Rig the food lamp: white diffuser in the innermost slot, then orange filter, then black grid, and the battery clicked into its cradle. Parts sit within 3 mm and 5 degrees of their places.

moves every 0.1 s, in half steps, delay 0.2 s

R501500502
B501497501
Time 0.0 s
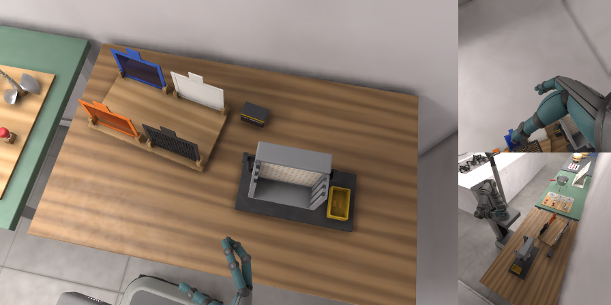C570 R491640253434507575568464564081t513490603i518589604m503590605e430628192

B505488503
B511475506
B517463509
B521452512
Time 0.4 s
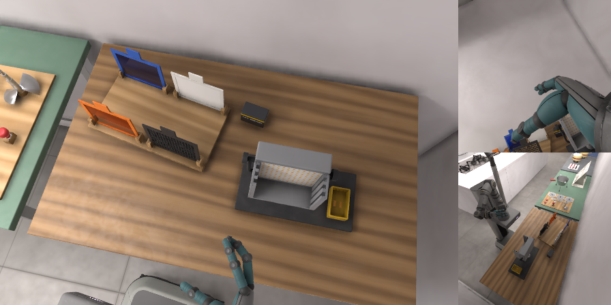C570 R494640254433507574568464564081t513490603i518589604m503590605e435628193

B524445514
B527439515
B528437516
B528437516
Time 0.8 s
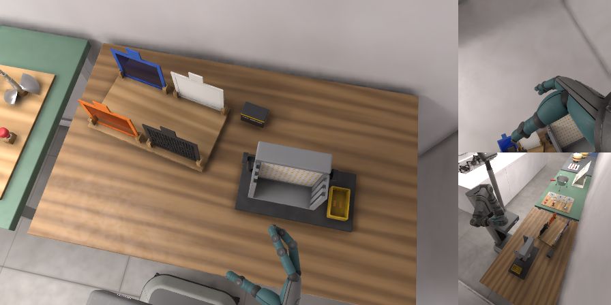C570 R515640259431507572565464567081t513490603i518589604m503590605e457628196

B526441515
B523447513
B520456511
B515466509
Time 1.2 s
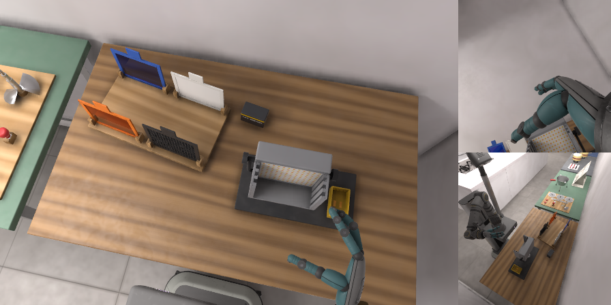C570 R538640266428507569562464569081t513490603i518589604m503590605e483628201

B510478506
hold
hold
hold
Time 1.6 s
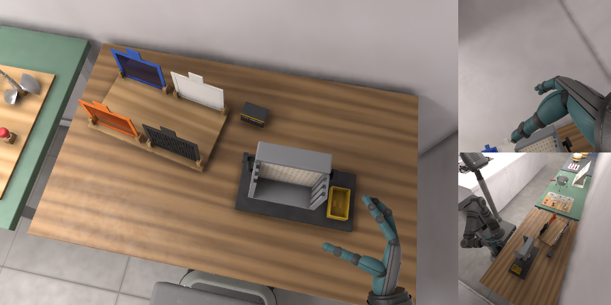C570 R548640270426507567561464570081t513490603i518589604m503590605e494628203

hold
hold
R489508521497500497500t500501500
R472516542493498496500t500508502i500495501m500497500
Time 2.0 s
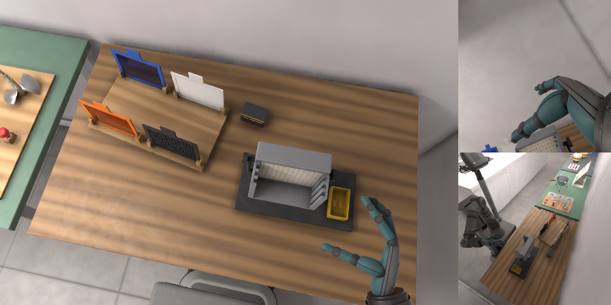C570 R547640269427507567561464570081t513490603i518589604m503590605e493628203

R453526572487496491500t500502501i500498501m500498500
R441532590485496489500t500509502i500497501m500498500
R433536602484496488500t500522502i500489503m500493501
R431540607482496488500t500505500i500495500m500495500
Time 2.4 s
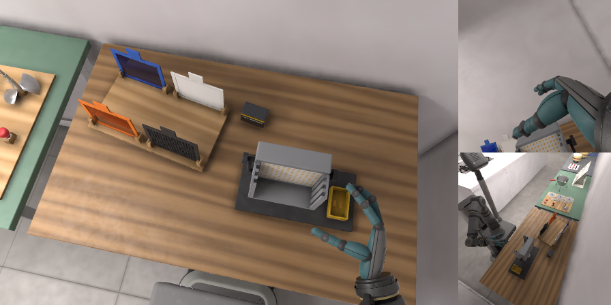C570 R542643277426512566559465573081t513494604i518586605m503588605e492628202

R429540607482494486500i500498500m500496500
R429540609482496486500t500494498i500500498m500496499
R427540610482496486500t500499499i500498498m500496500
R427540610482496486500t500503500i500497498m500495500
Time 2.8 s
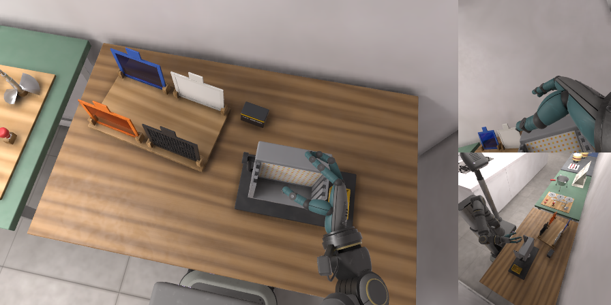C570 R528651298425526561553469579067t513501605i518579607m503582605e491628202

R427542610482496486500t500504500i500500499m500495500
R429540609482496486500t500504500i500496500m500495500
R429540609482496486500t500504500i500495500m500495500
R427540610482496486500t500504500m500495500
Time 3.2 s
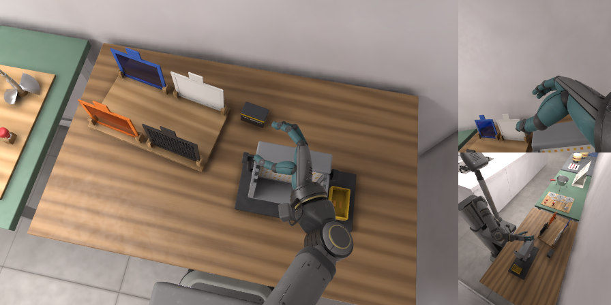C570 R515659316426539555549473583059t513505605i518576605m504576605e494627209

R427540610482496488500t500504500i500496500m500495500
R427540610482496488500t500504500i500495500m500495500
R429540609482496488500t500504500i500495500m500495500
R428540612482496486500t500504500i500495500m500495500
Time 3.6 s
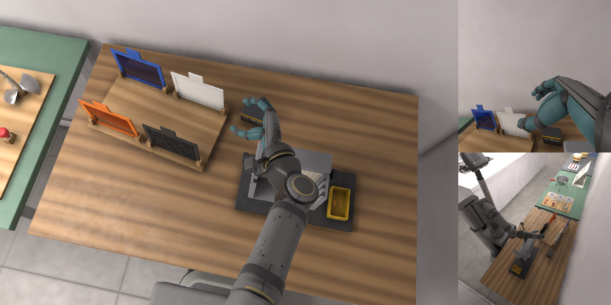C570 R504666333428549549545478587050t513508605i518571605m504571605e496627217

R428540612484496486500t500504500i500495500m500495500
R430540611484496486500t500504500i500495500m500495500
R431540607484496488500t500504500i500495500m500495500
R435536601484498488500t500504500i500495500m500495500
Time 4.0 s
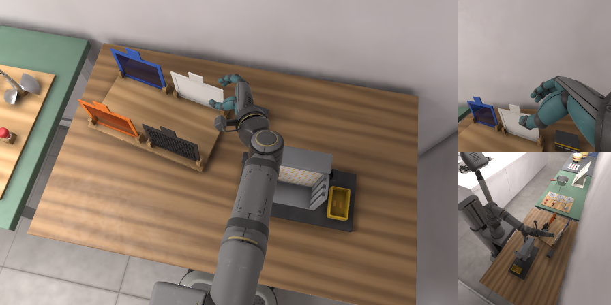C570 R491673351431560541540485590039t513513605i518565605m504565605e498631232

R445530584487498489500t500504500i500495500m500495500
R459522564490498492500t500505500
R479514539t500505499i500496499
R492506517498500499500t501515496i500490497m500495498
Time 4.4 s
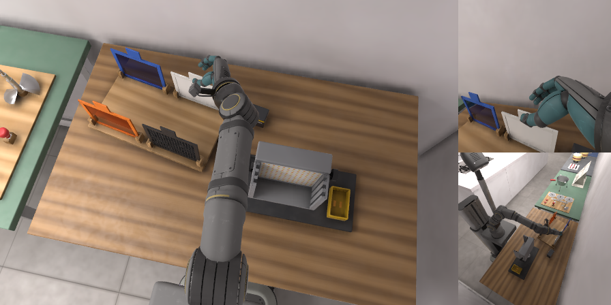C570 R480679368435568533537490592029t513517605i518559605m504559605e495639249

Rt500502500i500501500m499500500
Ri500503501m500501500
hold
R502500501
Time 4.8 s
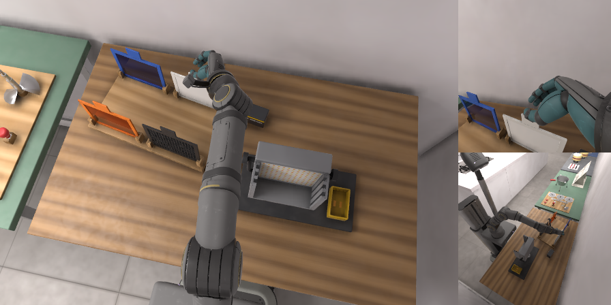C570 R478681371436570532537491593020t513524604i518556605m503557605e493643254

hold
R502510499i500499500m500499500
R504528499
R502544499t500502500m500501500
R501550502t500506499i500497499m500499500
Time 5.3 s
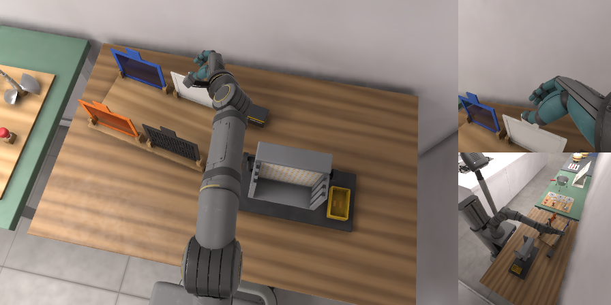C570 R478682371436570532537491593023t513522605i518557605m504557605e494643254

R497540503t500502500i500498500m500498500
Rt500502500i500498500m500499500
Rt500504499i500497500m500499500
Rt500499500i501500500m500499500
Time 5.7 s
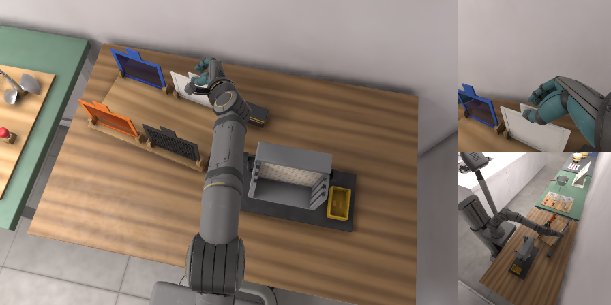C570 R478689371436570532537491593018t513525604i518555605m504557605e495644255

Rt500503500i500496500m500496500
Ri500496500m500496500
Rt500503500m500496500
Rt500504500i500495500m500495500
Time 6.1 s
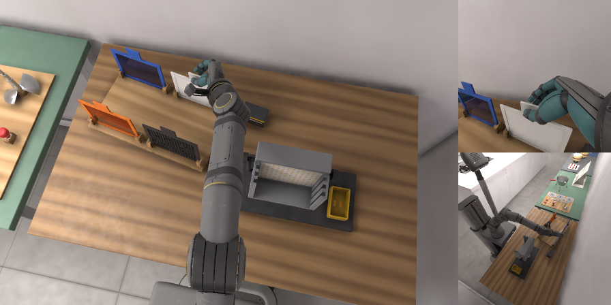C570 R478690371436570532537491593014t513527604i518552605m504554605e495644255

Ri500496500
Rt500503500i500495500m500495500
Rt500504500i500495500m500495500
Ri500495500m500495500
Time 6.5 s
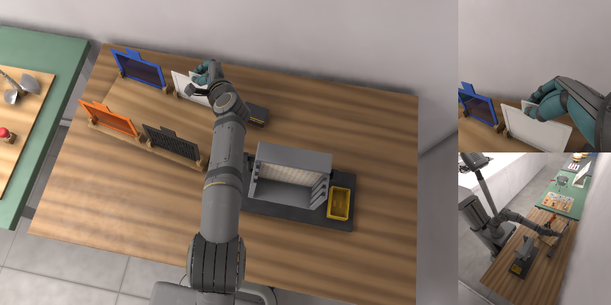C570 R478690371436570532537491593005t513530604i518547605m504549605e495644255

Rt500499500i500500499m500495500
Rt500504498i499496498m500500499
Rt500506498
Rt500508498i500496499m500501499
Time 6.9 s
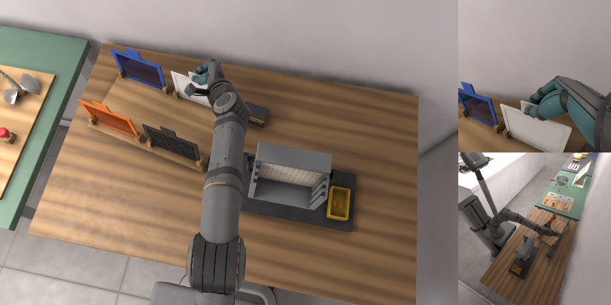C570 R478690371436570532537491593002t513530605i518544605m504544606e495644255

R502500499m500499500
Rt500505499
Ri499495498
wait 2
R502478499t501510497i500493498m500498499
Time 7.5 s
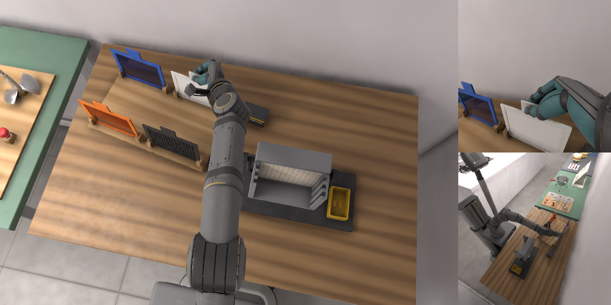C570 R478690371436570532537491593001t513532605i518545605m504545605e495644255

R502456499t501514495i500491496m500497498
R501424498i499490496m500496498
R501406498t501514495i499489496
R506386490
R512376482500498500500
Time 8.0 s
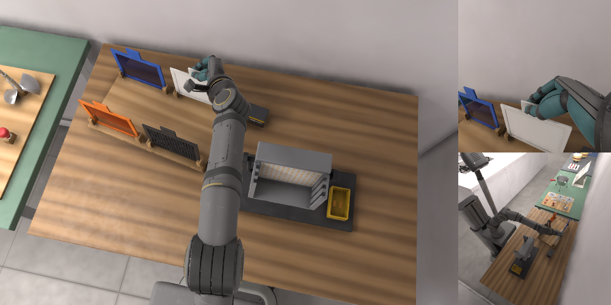C570 R478682371436570532537492593000t513532604i518544605m503545605e493643254

R521370470502498501500
R530374457502496501500
R542384439501496504500
R551396427501494504500
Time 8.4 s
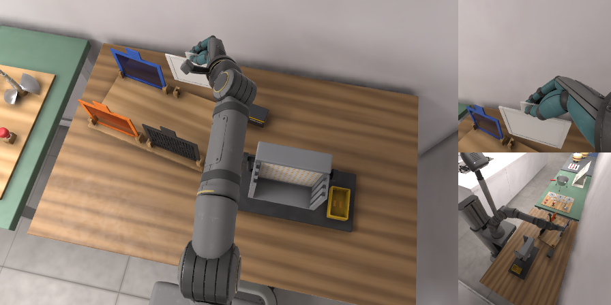C570 R480661368435569532536491593000t513532605i519543606m503545605e493640250

R560412412501494504500
R564426405501492504500
R570440397501492504500
R574450394502492506500
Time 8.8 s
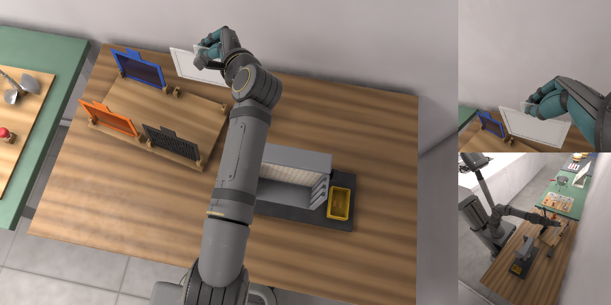C570 R488643355433568530533491594000t513532605i519543606m503545605e496634240

R575458392500492506500
R575460392500492506500
R575460392499490504500t503515495m500495498
R573460392501490504500
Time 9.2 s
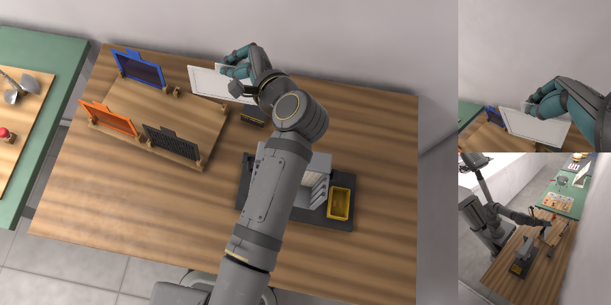C570 R501634336430565528529491595000t513532605i519543606m503545605e498629227

R575460392501492504500
R576462394501492504500
R579470399501492504500
R584484408499492504500
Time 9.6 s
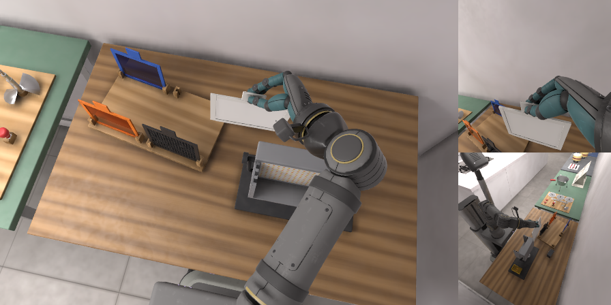C570 R513627317427563525525491596000t513532605i519543606m503545605e499628220

R586512426499492504500
R583534447499494504500
R568550476
R550548495
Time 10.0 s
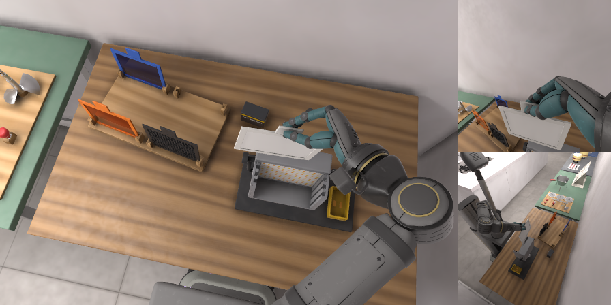C570 R527625301424561522521491597000t513532605i519543606m503545605e502628220

R528534505
hold
hold
hold
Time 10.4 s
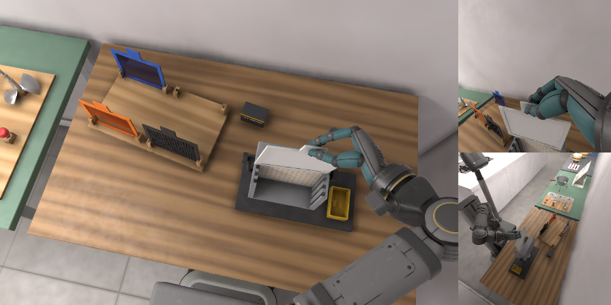C570 R535633299423560521520491598000t513532605i519543606m503545605e505629223

hold
hold
R501500502
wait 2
R500508508494506500500
R500514515489512499500t503515494i497489495
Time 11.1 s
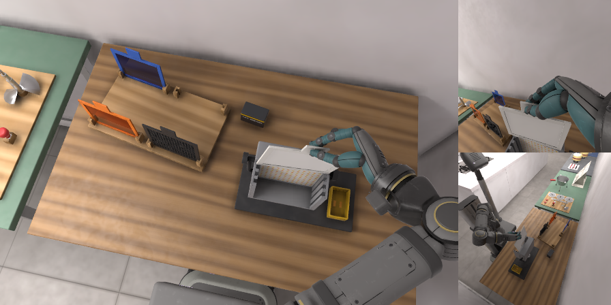C570 R536633300423561521520491598000t513532605i519543606m503545605e505629223

R498522517487514499500
R500522515489512499500
R500518508492508500500i500490496
hold
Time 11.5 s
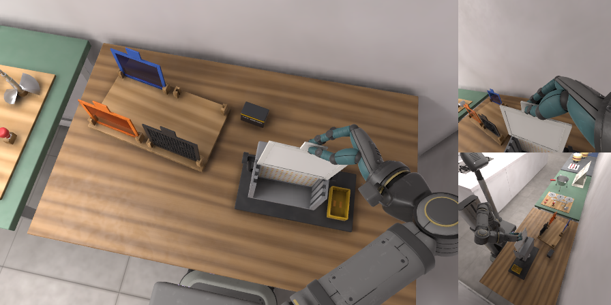C570 R535635302425562522526497597000t513532605i517543606m503544605e504629222

R501502502
hold
hold
R501498502506496500500
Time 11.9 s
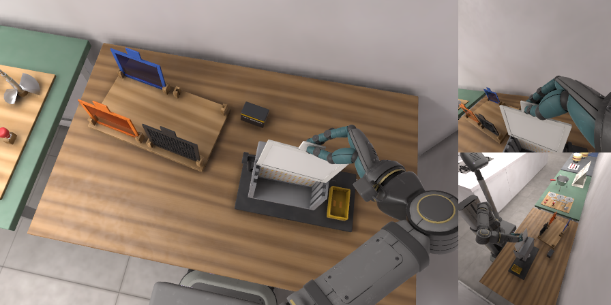C570 R535637302425563523528499596000t513532605i519543606m503544605e503629222

R501498502510492499500
R502500499510492499500
R502500499
hold
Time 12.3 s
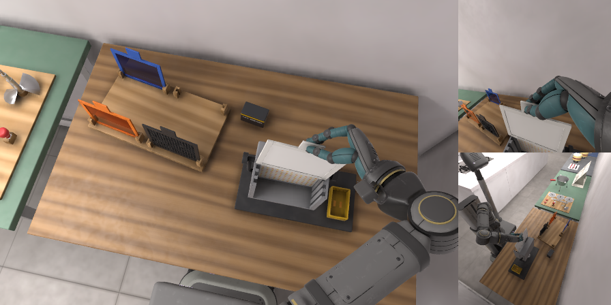C570 R535637302425562523526496597000t513532605i519543606m503544605e503629222

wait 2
R501500502498500501500
R501502502
R501508502
R500516500
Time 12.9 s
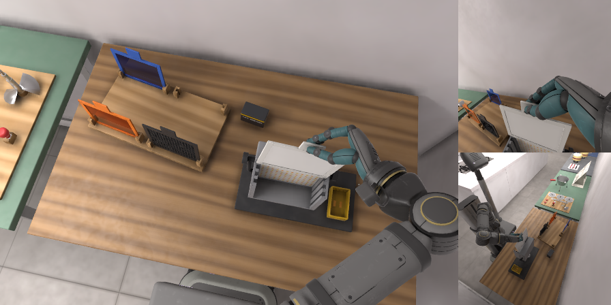C570 R535637302425562523525495597000t514532605i519543606m503544605e504629222

R502518499t501515494i497489495m501496498
R506514500
R508510500
R506506500498500499500i501491496
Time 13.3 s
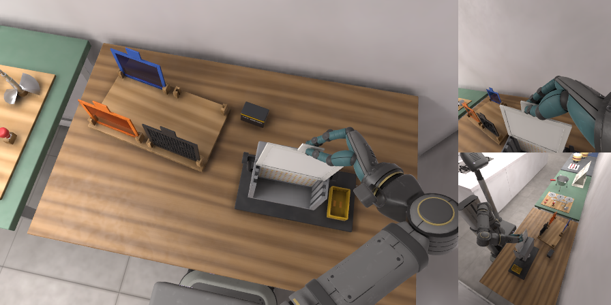C570 R535640302425562522525495597000t512532605i516543606m503544605e503629222

R500506500499500496500
R494506502498500492500
R486510504497500490500
R485512504497500490500i499489496
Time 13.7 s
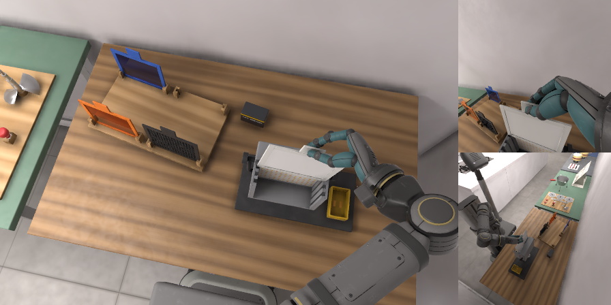C570 R536641302426563522525495597000t513532604i518544605m504544605e503629222

R488510503498500492500
hold
hold
hold
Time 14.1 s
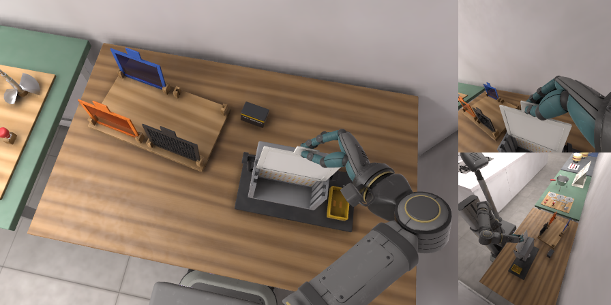C570 R534643303429567521524495597000t513532604i519544606m504544605e502628220

R501522502500498500500
R499544502499498498500
R497568503
R496576501499498496500
R496582501497498497500
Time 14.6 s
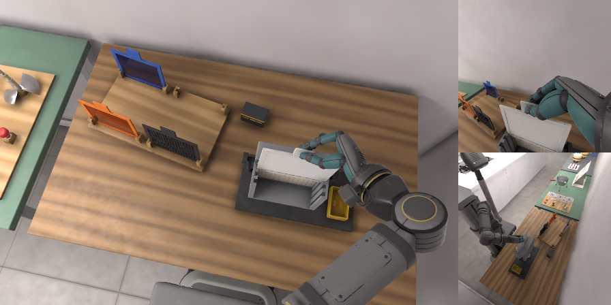C570 R534648303429568520523495597000t513532604i519544606m504544605e501628219

R496580501497498497500
R497566503497498497500
R499548502
R501534502
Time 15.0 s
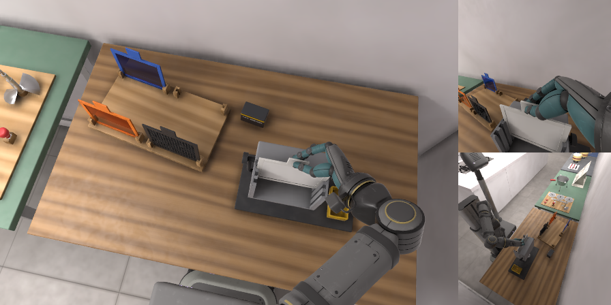C570 R533662303430569519522496597000t513532604i519544606m504544605e501628219

R501526502t502511496i498491496m500497498
R500516500t501504499i499497499m500499500
Rt500499500i500501500m500501500
Rt500499500i501502500m500502500
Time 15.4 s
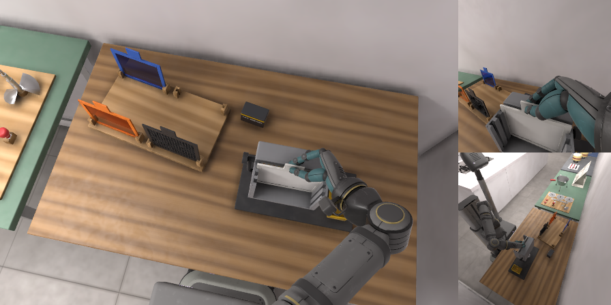C570 R533668303431570518522496597000t513532605i519543606m503544605e501628220

Rt500499500i501502500m500502500
R502500501t500498500i500503500m500503500
Rt500496500i500504500m500504500
Rt500497500i500504500m500504500
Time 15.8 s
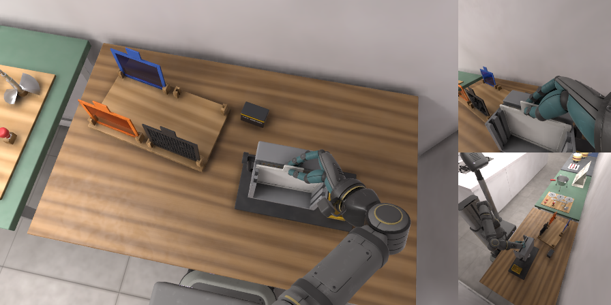C570 R532668303431570518522496598004t513530605i519546606m503546605e501628220

Rt500499500i499504500
hold
hold
hold
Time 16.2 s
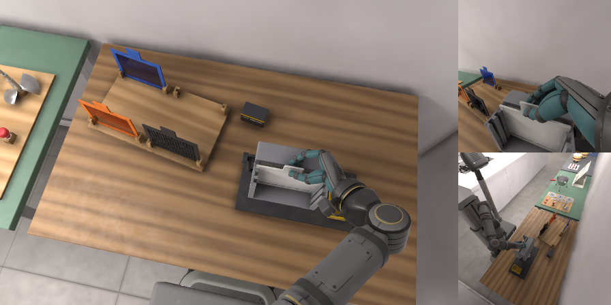C570 R533668303431570518522496598011t513527605i519550606m503550605e501628220

R510480497
R516460498
R509446502
R487450512502502499500m500501500
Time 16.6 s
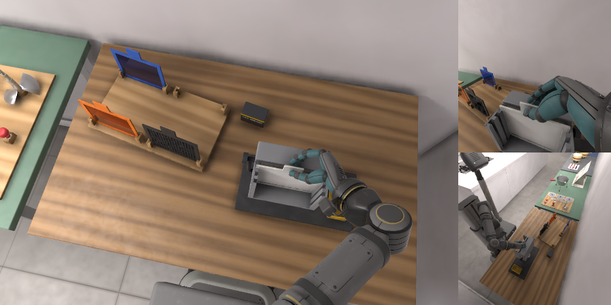C570 R534666302431570518522496598011t513527605i518551606m503551605e502628220

R447472526
R413496537501504498500t500499500i500501500
R388516546499504498500m500501500
R381520550501506498500m500501500
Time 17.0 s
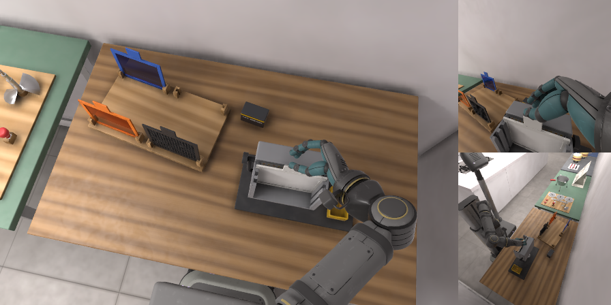C570 R527660306431570520523495597012t513527605i518551606m503551605e499628217

R379522550t500499500m500501500
R381520552502506499500t500499500i500501500m500501500
R381522550m500501500
R381520550501506498500t500499500m500501500
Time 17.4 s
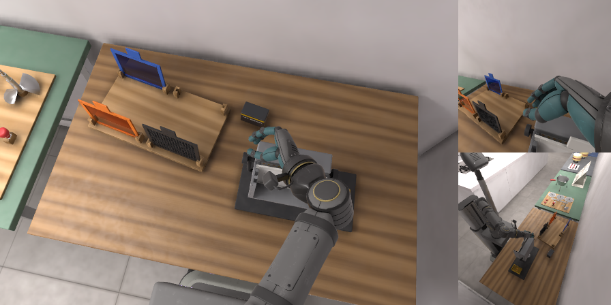C570 R509663314433571522525495597013t513526605i518552606m503552605e496627212

R381520550t500499500i500501500m500501500
R381520550501506498500m500501500
R381522552t500498500i500502500m500502500
R381522552502506499500m500501500
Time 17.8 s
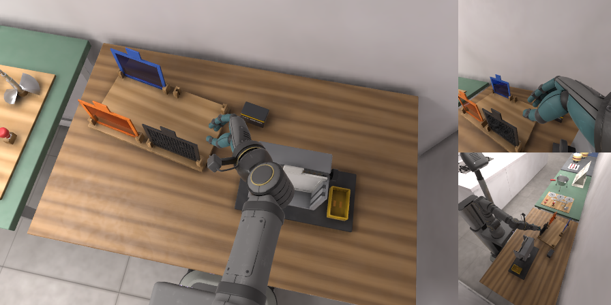C570 R485667323434571524528494596016t513525605i518553606m503554605e493627211

R381520552m500501500
R381520550502506499500m500501500
R381520550502506499500t500499500i500501500
R381520550m500501500
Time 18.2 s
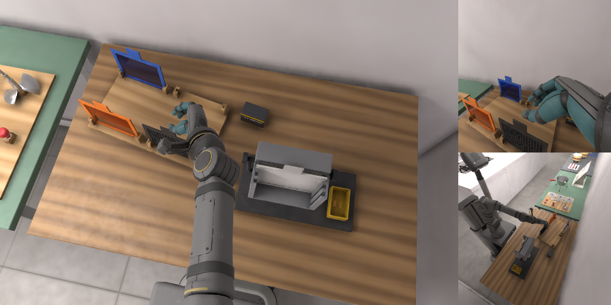C570 R467671331435572526531493595019t513524605i518555606m503555605e493627215

R381520550504504499500t500498500i500502500m500501500
R383520549502504499500
R385520549502506499500m500502500
R392518545502506499500
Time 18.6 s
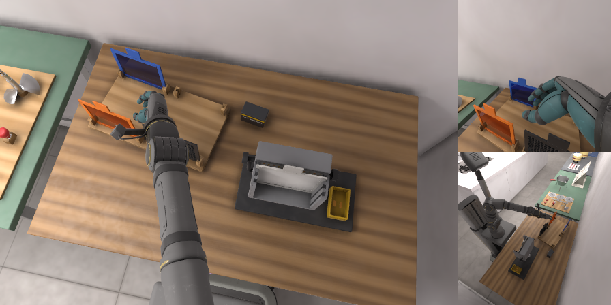C570 R443675341437572529533492594022t512522605i518556606m503556605e489630229

R411516538
R435510527502504499500
R465506517
hold
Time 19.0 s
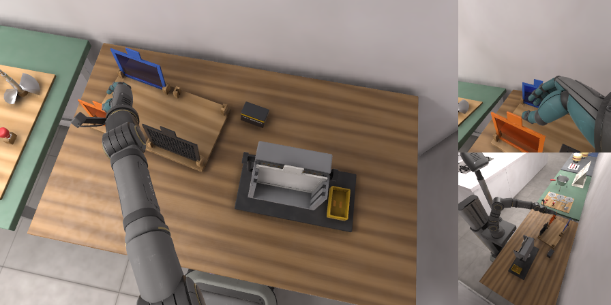C570 R427678347438572530535491593023t512522605i518557606m503558606e481633236

hold
R504498499
hold
R502500499
R500514500
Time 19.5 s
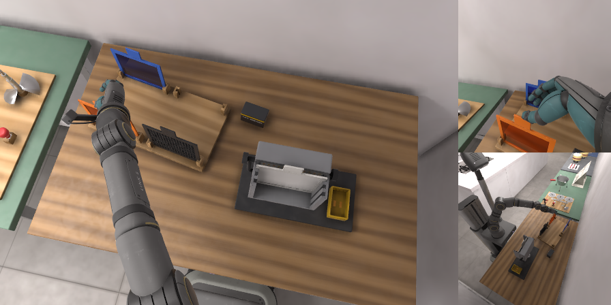C570 R424678349438572531536491593023t512522605i518557606m503558606e477635238

R498528501t500501500i499499500m500498500
R496540501
R494542502t500502500i500498500m500497500
R494540502
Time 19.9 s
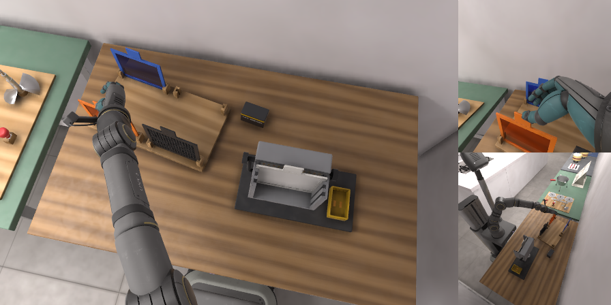C570 R423682349438572531536491593022t512522605i518556606m503557606e476636239

R494534502
R496522501
R501510502
hold
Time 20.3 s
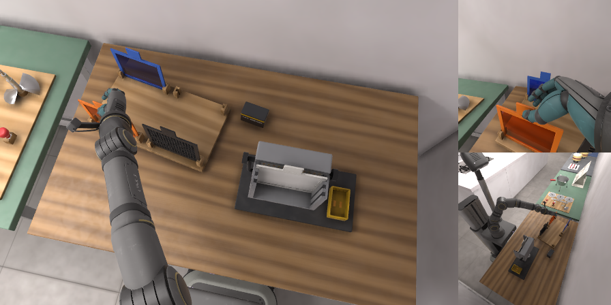C570 R422689349438572531537491593019t513524605i518555606m503555605e473637240

Rt500504500i500495500m500497500
Rt500506500i500493500m500494500
Rt500506500i500493500
Rt500506499i500492499m500494499
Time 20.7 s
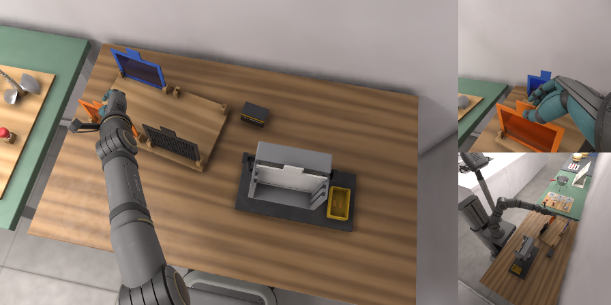C570 R422689349438572531537491593013t513526605i518552606m503552606e473637240

Rt500506499i500492499m500494499
Rt500505500m500495500
Rt500499500i499499499m500496500
Rt500503499i499497499m500501500
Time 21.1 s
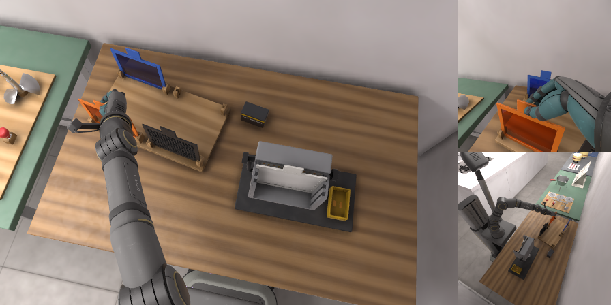C570 R422689349438572531537491593002t513531605i518545606m503546605e473637240

Rt501507497i499495498m500500499
hold
Ri500494498
hold
Rt500506499
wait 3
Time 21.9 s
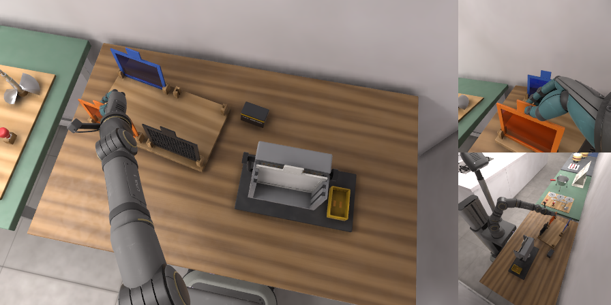C570 R422689349438572531537491593001t513531605i518544606m503545605e473637240

hold
R504498499
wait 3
R502478499t500508497i499493498m500499500
R502454499t501512495i498491496m500497499
R502422499t501514494i498489495
R504404501i499488495m501496498
